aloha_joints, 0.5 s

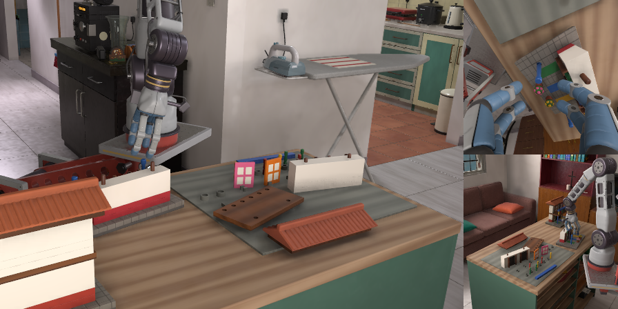R joints 51 7 135 -22 40 15, 459 -314 138, -19 -15 -97, 65 -76 -1, 55, tips 18 -36 147, 18 35 147, -18 34 147, -18 -34 147. Torso joints 398. Base. Camera 1217 -1428 603, -39 86 -34, 90 43 5
[0.893, 0.120, 2.360, -0.393, 0.702, 0.268, 0.43, 0.018, -0.036, 0.147, 0.018, 0.035, 0.147, -0.018, 0.034, 0.147, -0.018, -0.034, 0.147, 0.398, 0.000, 0.000, 0.000]

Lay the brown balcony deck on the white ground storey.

[0.779, 0.136, 2.283, -0.302, 0.747, 0.181, 0.76, 0.018, -0.058, 0.147, 0.018, 0.057, 0.147, -0.018, 0.057, 0.147, -0.018, -0.057, 0.147, 0.398, 0.000, 0.000, 0.000]
